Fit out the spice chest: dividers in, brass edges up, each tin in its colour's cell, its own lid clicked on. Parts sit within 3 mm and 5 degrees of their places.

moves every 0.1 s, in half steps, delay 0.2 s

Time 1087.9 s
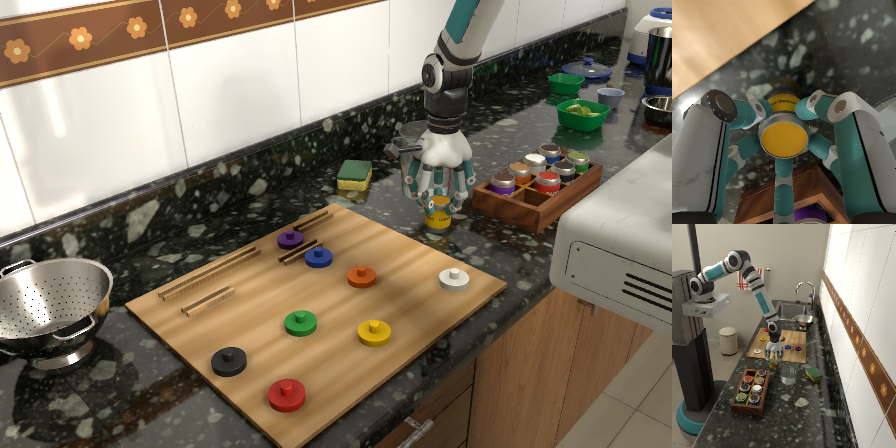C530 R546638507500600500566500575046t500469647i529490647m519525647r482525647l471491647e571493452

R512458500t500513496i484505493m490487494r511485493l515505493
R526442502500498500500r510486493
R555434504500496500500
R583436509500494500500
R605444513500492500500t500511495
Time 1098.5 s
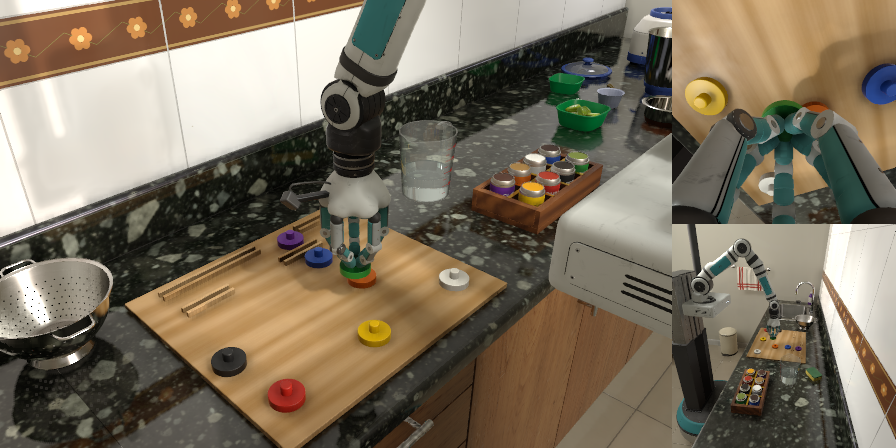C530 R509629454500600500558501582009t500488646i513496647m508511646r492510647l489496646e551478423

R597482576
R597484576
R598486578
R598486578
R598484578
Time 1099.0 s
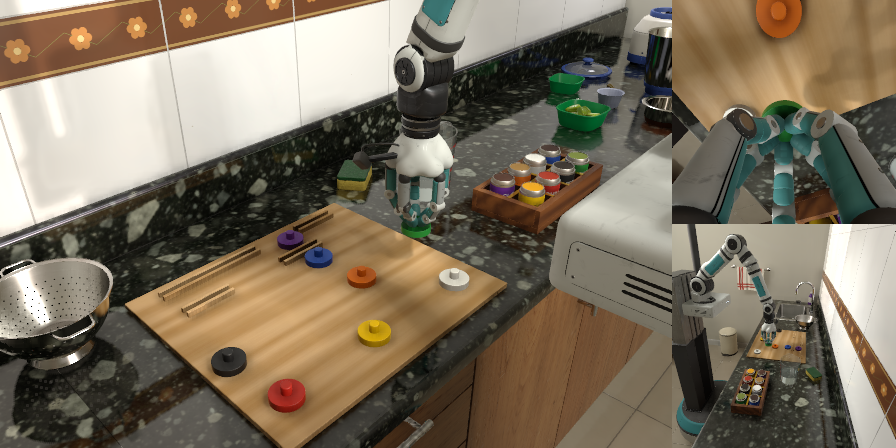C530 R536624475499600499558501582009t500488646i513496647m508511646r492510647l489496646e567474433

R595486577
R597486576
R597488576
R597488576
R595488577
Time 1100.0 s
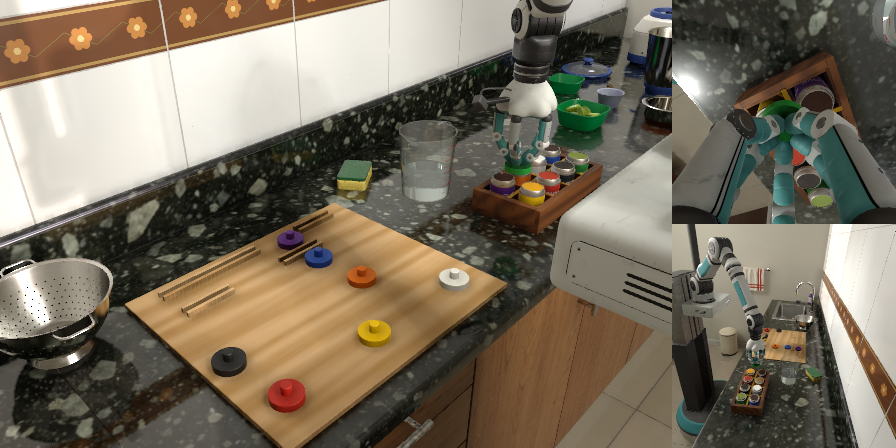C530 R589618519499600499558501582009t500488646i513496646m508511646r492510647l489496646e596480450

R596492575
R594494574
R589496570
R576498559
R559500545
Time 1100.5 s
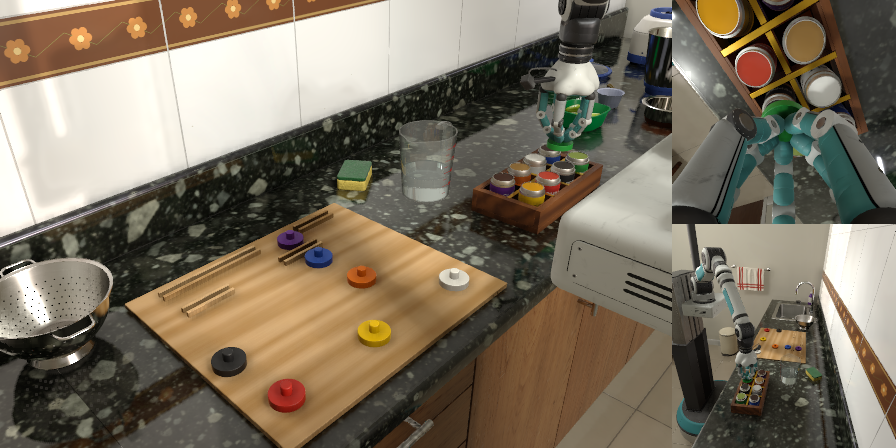C530 R613617538500600499558501582009t500488646i513496646m508511646r492510647l489496646e607490457

R537504530
R520504516
R509502504
hold
hold
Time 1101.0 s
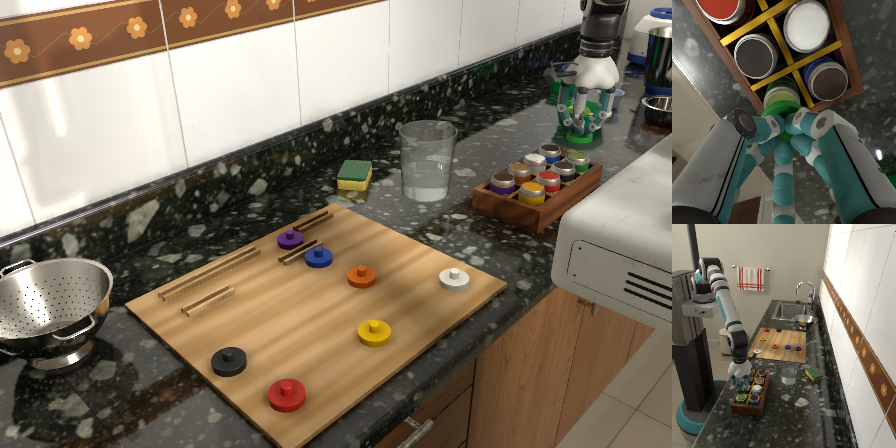C530 R625618548500600499558501582009t500488646i513496646m508511646r492510647l489496646e614501462

hold
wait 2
R497496495
hold
R498498497
hold
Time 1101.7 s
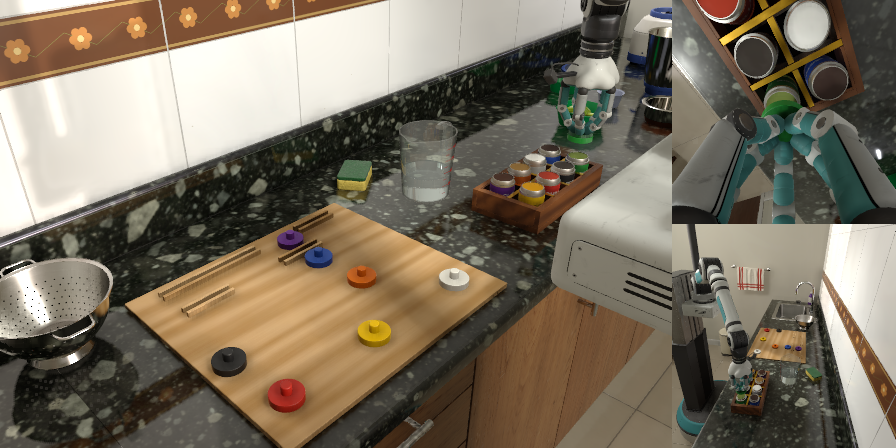C530 R625618547500600500558500582009t500488646i513496646m508511646r492510647l489496646e614500462

hold
R502512495
R502526492
R503536494
R503536496
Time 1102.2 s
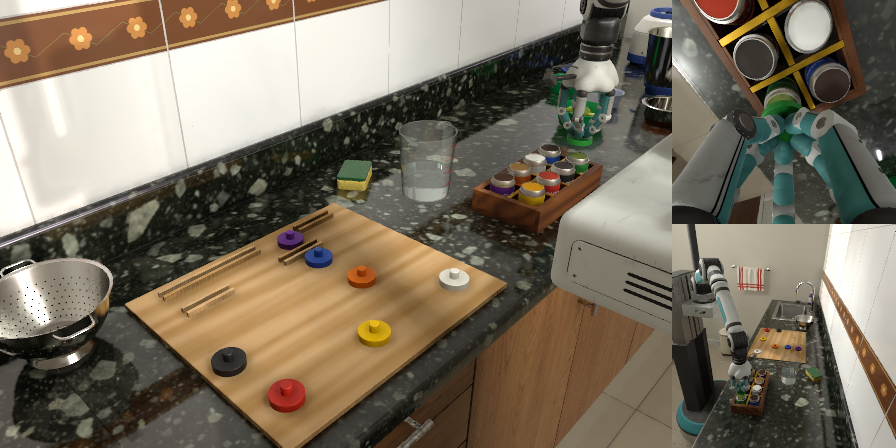C530 R625620547500600500558500582009t500488646i513496646m508511646r492510647l489496646e614501463

R500528496
R500516496
R501512497l519505488
R501512497
R499510498
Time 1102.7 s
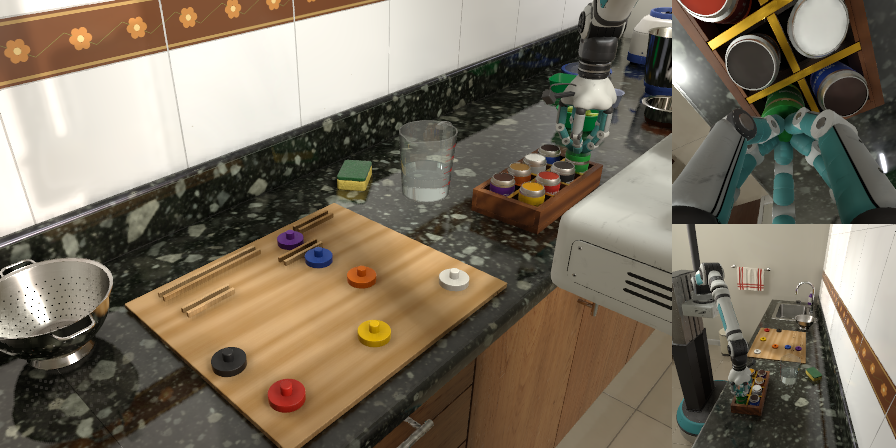C530 R626628547500600500558500582009t500488646i513496646m508511646r492510647l489496646e614506465

R499514498
R500518496
R500522496
R500524496i478507485m487482486r515481484l521507485
R498528497
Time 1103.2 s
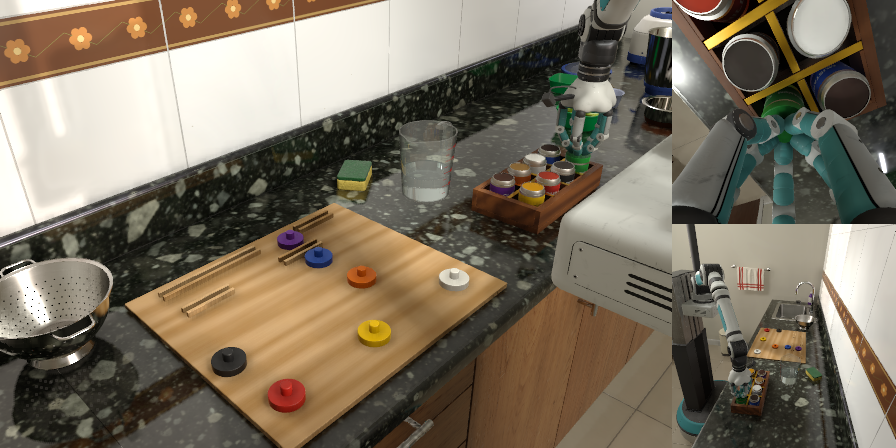C530 R626629547500600500558500582009t500488646i512496646m508511646r492510647l489496646e614507465

R498528497
R498526497
R498514497
R498502497
R498496497
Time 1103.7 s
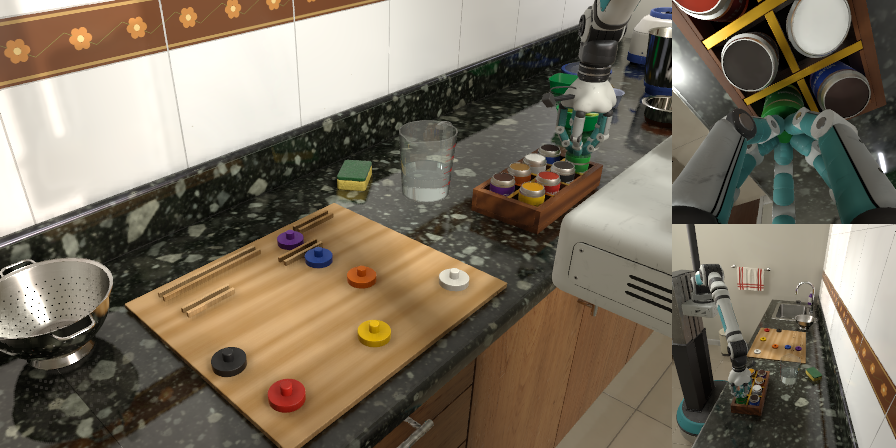C530 R626629547500600501558500582009t500488646i512496646m508511646r492510646l489496646e614507465

R498494497
R499492498
hold
hold
hold
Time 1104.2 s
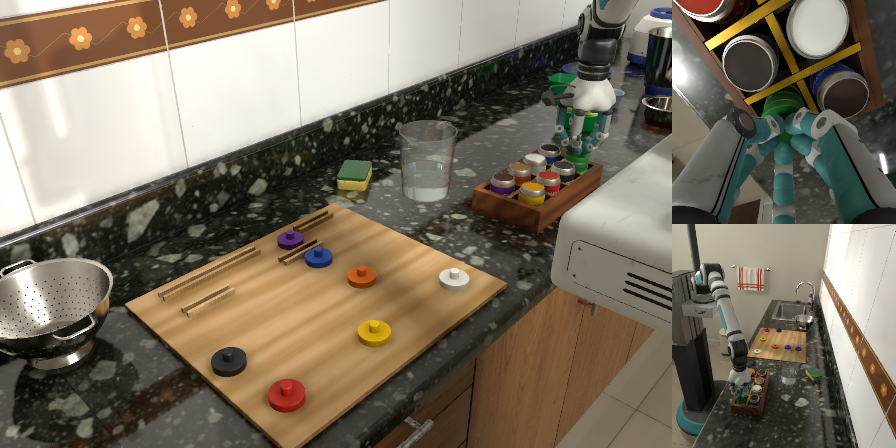C530 R625629547500600500558500582009t500488646i512496646m508511646r493510647l489496646e614506465

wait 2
R500500496t500512493i482505489m490486490r511484489l516505490
R500502496t500510495i486504492m492489493r509487492l512504493
R501502497t500508496i488503493m494491494r508490493l510503494
R501502497t500507496i490503494m495493495r507491494l508503495
Rt500506497i492503495m496494496r506492495l507503496
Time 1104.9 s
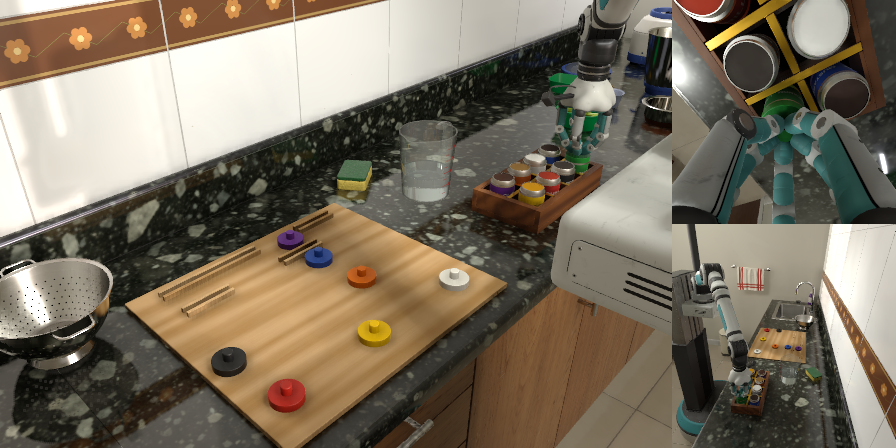C530 R625629547500600500558500582010t500487647i513496647m508511646r492510647l488496646e614506465

Rt500505497i492502496m496495497r505493496l506502497
Ri493502496m497496497r505494496l505502497
Rt500505498i493502497m497496498
Rt500504499i495502498m498497499r503496498l504502498
R499504498t500501499i498501499m499499499r501499499l501501499
Rt500500499i500500499m500500499r500501500l499500500
Rt500499500i501500500m500501500
R501502497t500499500m501501500r500501500
R501492497t500499500i501500500m501501500r499501500l499500500
R500482496t500497500i503499500m502503500r498503500l497499500
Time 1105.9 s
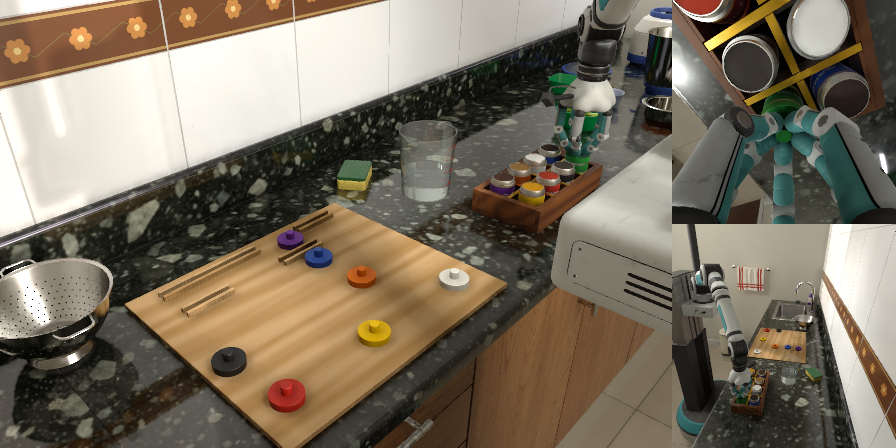C530 R625629547500600500558500582013t500485647i514495647m509512646r491511647l486495647e614507465

R494468490t500494499i506498499m504505500r496506499l494498499
R484462479t500495500i505498500l495498500
R466468459m502502500r498504500
R448478440t500499500
R434486422
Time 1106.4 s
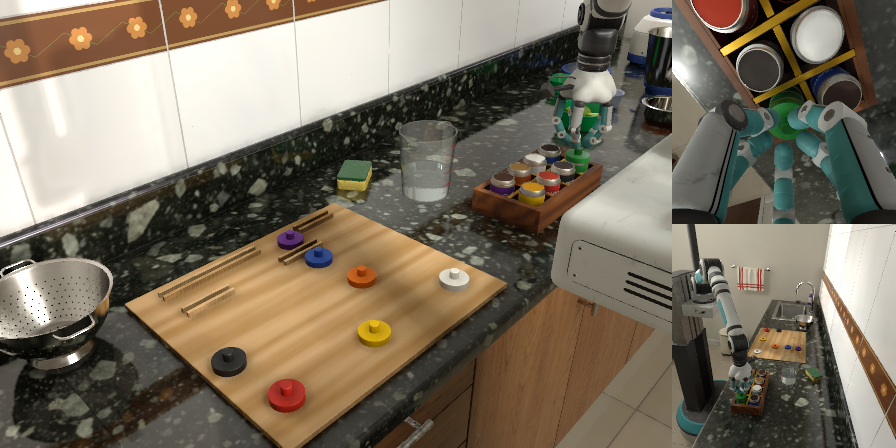C530 R622622542500600500558500582026t500479647i520493647m513517646r488517646l481493646e612498461

R423492410l499500500
R417496404
R416500402
R416502402m500500501
R416504402
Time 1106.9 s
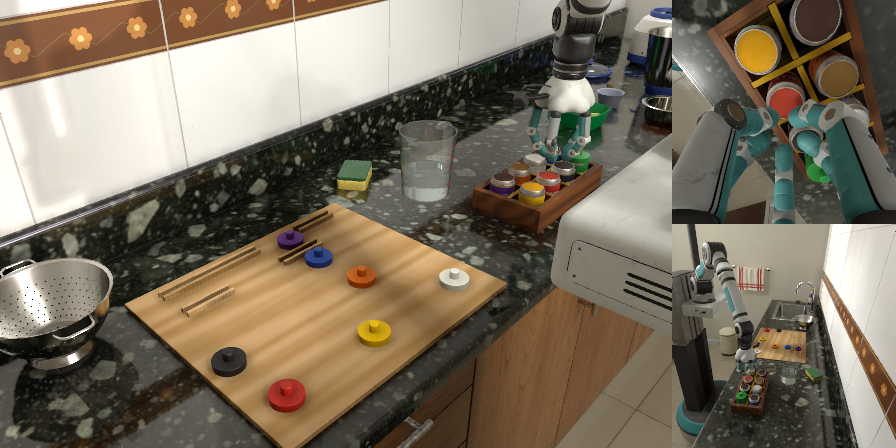C530 R600621519500600500558500582026t500479646i520493647m513517646r488517647l480493646e601481451

R416506402
R417508404
R417510404
R416510402
R417512404
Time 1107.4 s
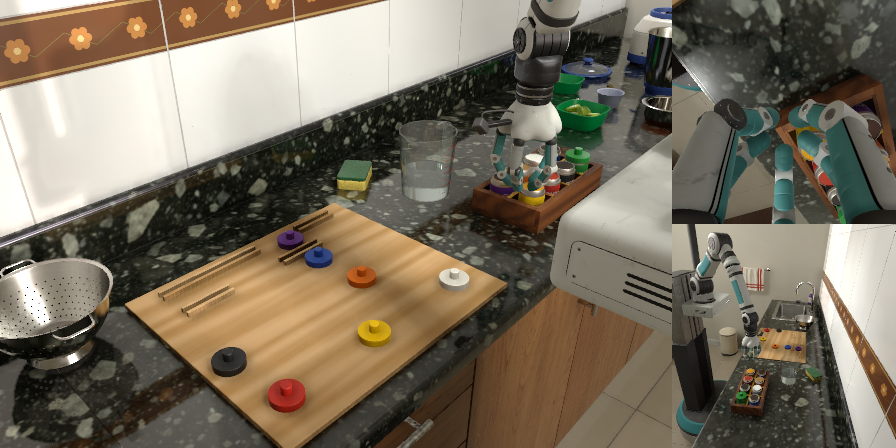C530 R577623492500600500558499581026t500479646i520493647m513517647r488517647l480493646e589473441

R418514406
R418516406
R423516410
R435516424
R451518440
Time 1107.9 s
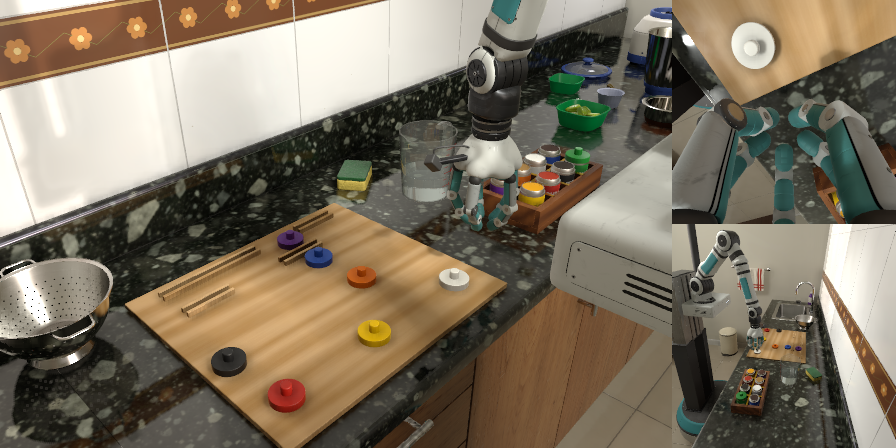C530 R556627469501600500558499582026t500479646i520493647m513517647r488517647l480493646e576470434

R467516461
R484514479
R495506491
hold
hold
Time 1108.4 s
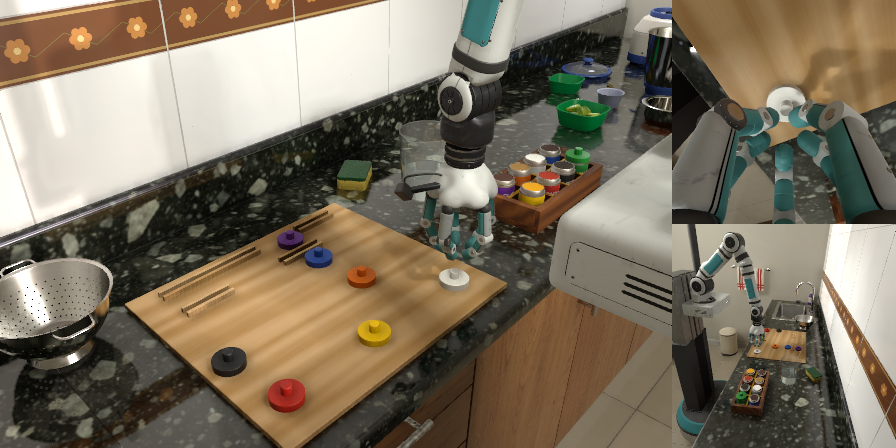C530 R545631456500600500558500582026t500479646i520493647m513517647r488517647l480493646e566472430

hold
hold
R503500501
R504500503
R504500503
hold
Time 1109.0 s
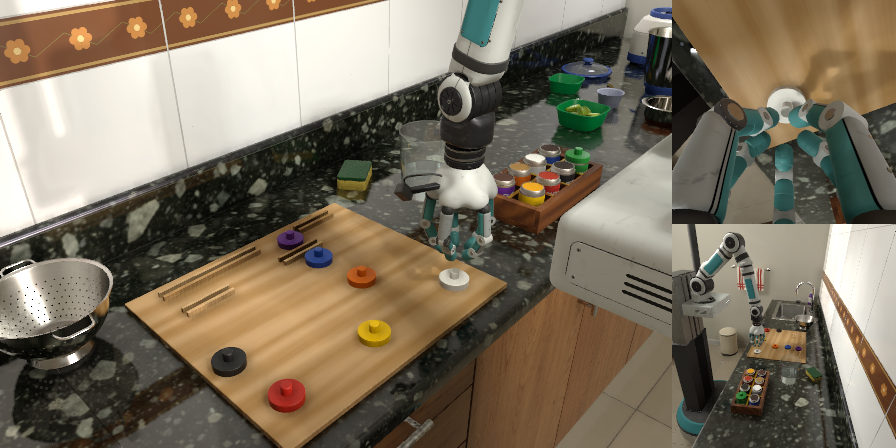C530 R545631457500600500558500582026t500479646i520493647m513517647r488517647l480493646e566472430

hold
R503514501
R503530501
R501540502
R501540502
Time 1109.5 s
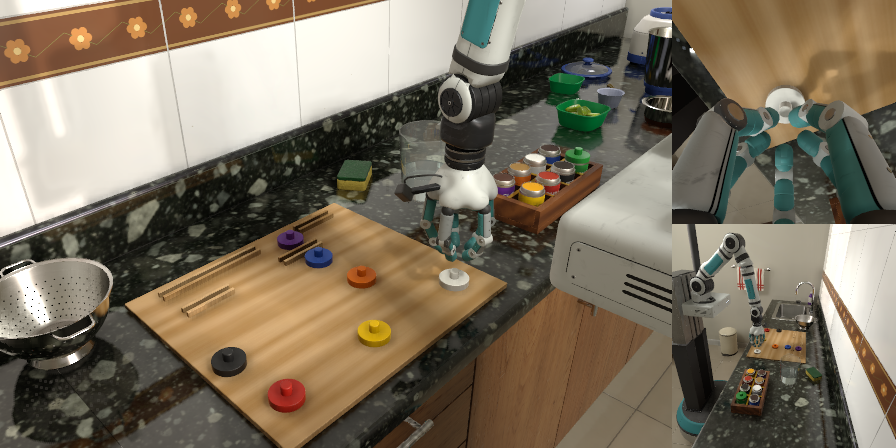C530 R546634457500600500558500582026t500479646i520493647m513517647r488517647l480493646e564475433

R502530499
R502518499
R503508501
hold
hold
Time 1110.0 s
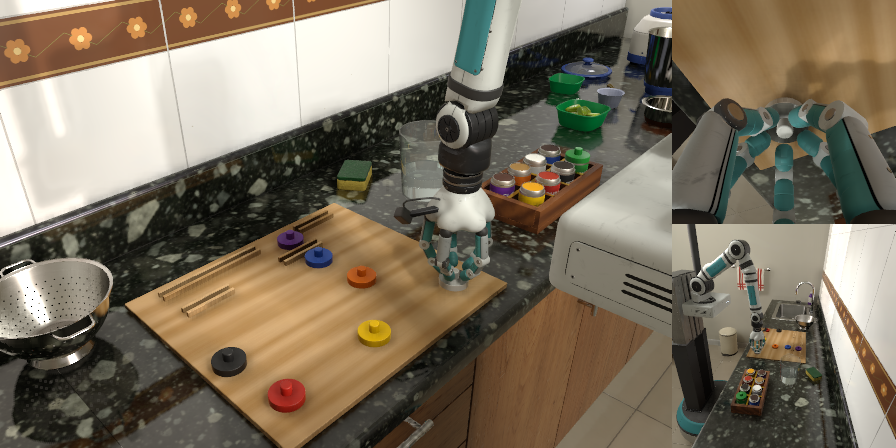C530 R545642457500600500558500582026t500479646i520493647m513517647r488517647l480493646e561481437

R502498499
Rt500501500i498501500m498498500r501498500l501501500
Rt500505500i495502500m496495500r503495500l504502500
R502500499
Rt500505500i495502499m496495499r504495499l505501500
Rt500505500i494502499m496495499r504495499l505501500
Rt500505500i495502500r503496500l505501500
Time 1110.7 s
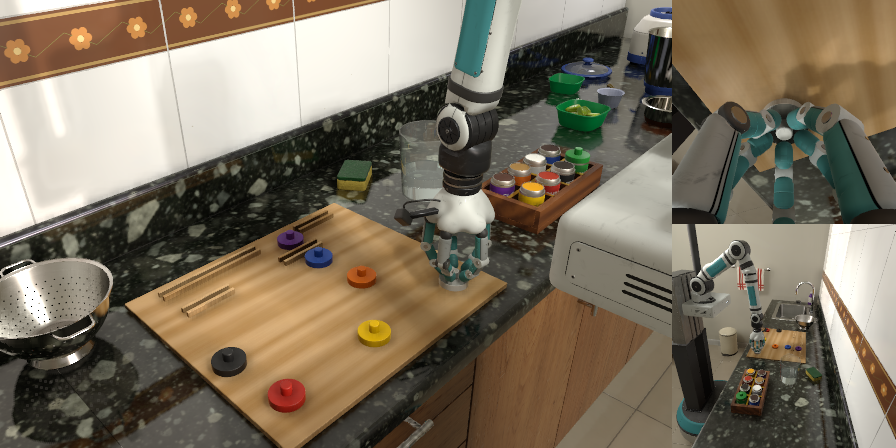C530 R546643457500600500558500582018t500483647i517495647m510513647r489514647l482495647e561481437

Rt500500499i498501500m500499500r501500500l505502500
R502490499t500504498i496501498m497495497r503496498l504502498
R503478501t500510494i487504491m491488491r508489491l512504492
R509464509t500515491i480507486m486481485r512482486l519506486
R516456521t500516491i478507485m485480484r513481485l521506485
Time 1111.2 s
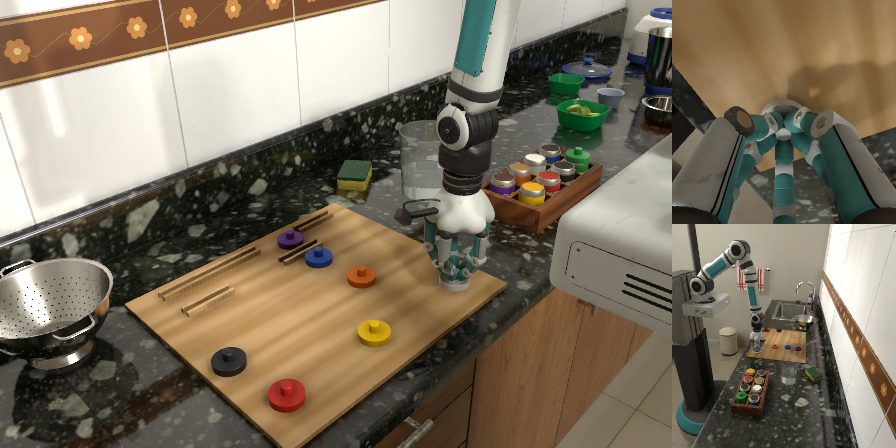C530 R546642457500600500558500582012t500485647i514496647m508511648r492512647l487496648e561481437

R529458541
R543460565t500510495i485505491m490486490r509487491l514504492
R556462585l514504491
R563464598t500511494
R569468604t500512493i484506490m489486489r510486490l515504490
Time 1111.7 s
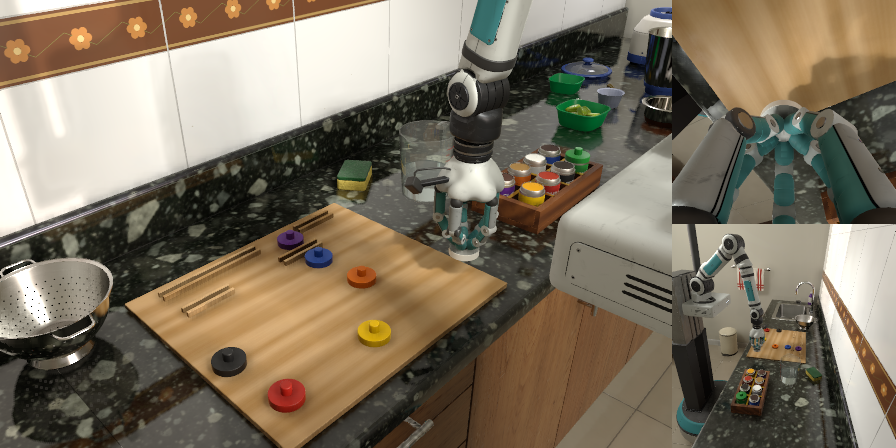C530 R553630469500600500558500582009t500487646i512496646m507510647r493510646l487496646e574473436

R570472605t500513492i482507488m488484487r511484488l518505488
R569474604t500515491i480507486m486482485r512483486l520506487
R569476604i479508485m486481484r513482485l520506486
R569478604t500513493i482507488m488484487r511484488l517505489
R569480604t500511494i485506490m489486489r510486490l515504491
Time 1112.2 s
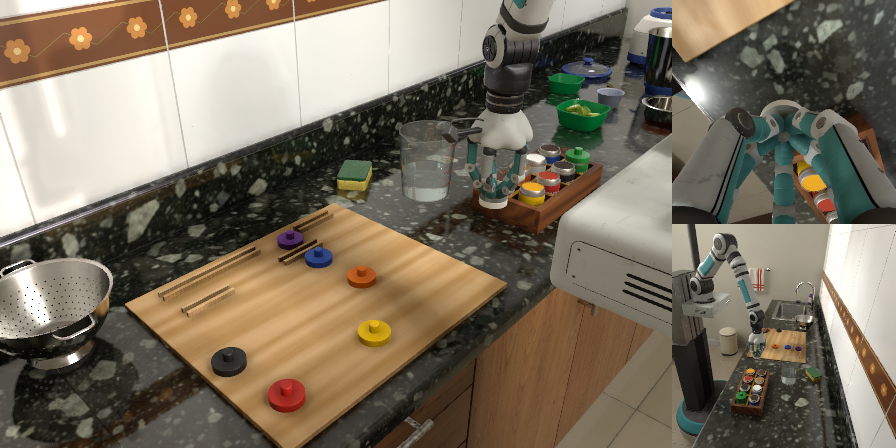C530 R569623495499600499558501582009t500487646i512496646m507510647r493510646l488496646e585474442

R567480605i486506491m490487490r509487491l514504491
R567482605t500511494
R568484602i484506490m489486489r510486490l515504491
R566488598i485506490m490486490r509487490
R555492584
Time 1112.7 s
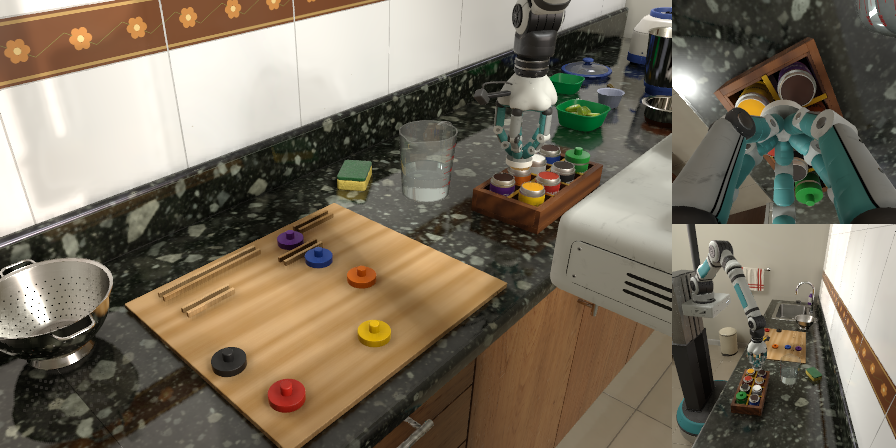C530 R590618527500600499558501582009t500487646i512496646m507510647r493510646l487496646e598486455

R543496565i484506490m489485489r510486490
R529502544t500512493i483506489m488485488r511485489l517505490
R515506524
Rt500513492i482507488m488484487r511484488l518505489
R502500499t500511494i486506491m490486490r509487491l514504491
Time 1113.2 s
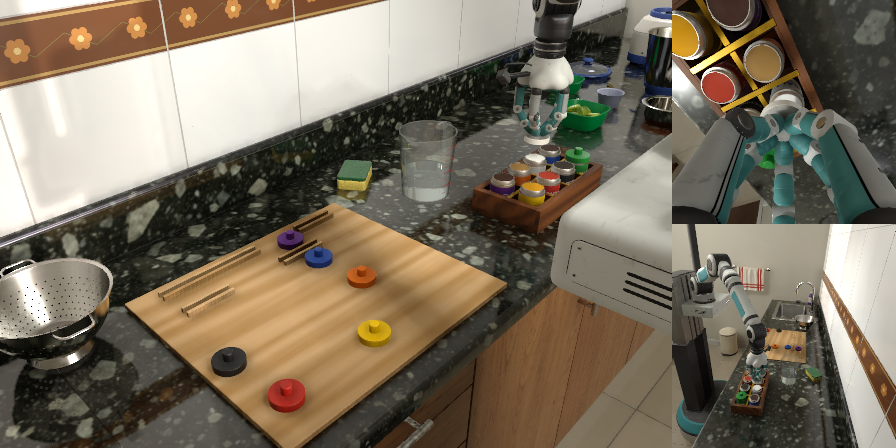C530 R603617546500600499558501582009t500487646i512496646m507510647r493510646l487496646e603498462

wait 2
Rr510487490
hold
R497496495
hold
R498496497
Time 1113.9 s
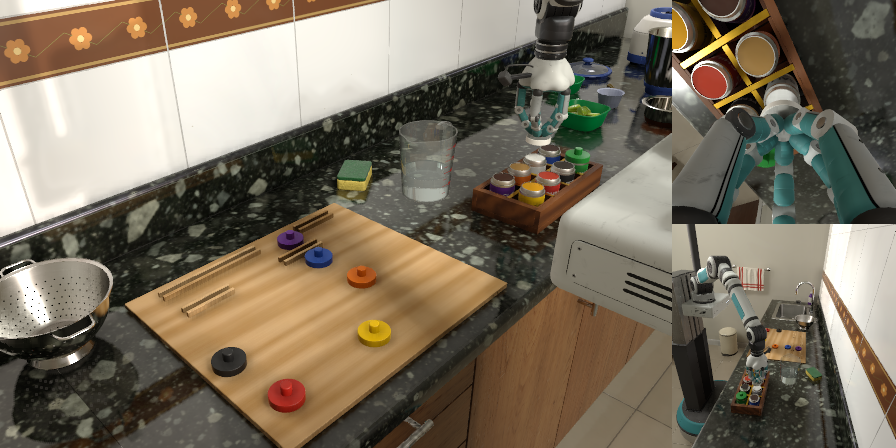C530 R603618547500600500558500582009t500487646i512496646m507510647r493510646l487496646e603498462

hold
hold
R500512496
R501528493
R502538495
R501540497
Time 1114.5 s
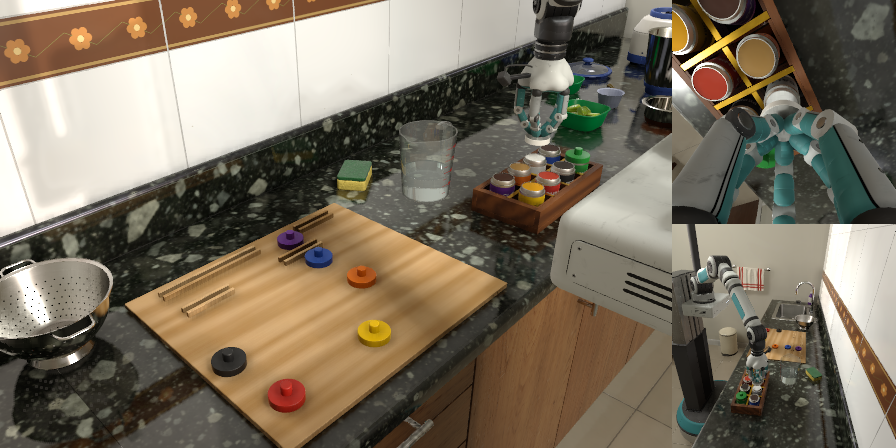C530 R603620547500600500558500582009t500487646i512496646m507510647r493510646l487496646e603500463

R501530497
R500516496
R500510496
R501512497
R499510498
